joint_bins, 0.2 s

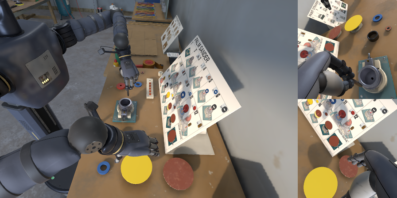R joints 95 59 -87 103 -90 60 -172, 564 -218 196, 0 0 -100, 79 61 0, 96, tips 15 -12 123, 21 106 124, 4 106 125, -13 107 122, -28 104 102. L joints 103 61 -100 130 82 -52 21, 426 133 156, 0 1 -100, -61 79 1, 0, tips 15 -40 124, 24 -56 126, 6 -53 125, -10 -42 57, -22 -42 51. Torso joints 682. Base. Camera 624 -430 656, -10 70 -70, 98 20 6

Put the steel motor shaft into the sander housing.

129 127 128 129 127 129 129 255 128 128 128 128 128 128 128 128 128 128 128 128 128 128 128 114 118 124 128 116 139 121 2 128 128 128 128 128 128 128 129 127 128 128 128 128 128 128 128 128 128 128
